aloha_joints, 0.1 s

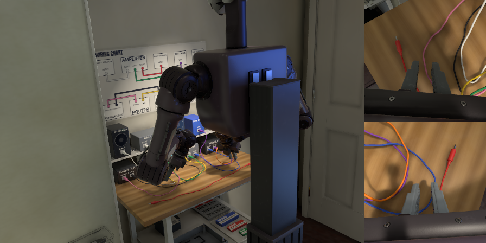R joints -1 39 -40 105 17 -89 93, 408 -297 918, 21 -47 -86, -91 -41 1, 18. L joints 11 20 -47 102 -42 -103 141, 403 119 945, 30 42 -86, 80 -59 -1, 21. Torso joints 916. Base. Camera -714 736 1565, 81 -52 -27, -56 -82 -7
[0.195, 0.350, -0.823, 1.774, -0.741, -1.803, 2.462, 0.19, -0.015, 0.688, -0.698, 1.839, 0.304, -1.550, 1.624, 0.17, 0.916, 0.000, 0.000, 0.000]

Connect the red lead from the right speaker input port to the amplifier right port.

[0.157, 0.385, -0.831, 1.761, -0.682, -1.790, 2.541, 0.19, -0.067, 0.685, -0.638, 1.835, 0.360, -1.589, 1.661, 0.17, 0.916, 0.000, 0.000, 0.000]
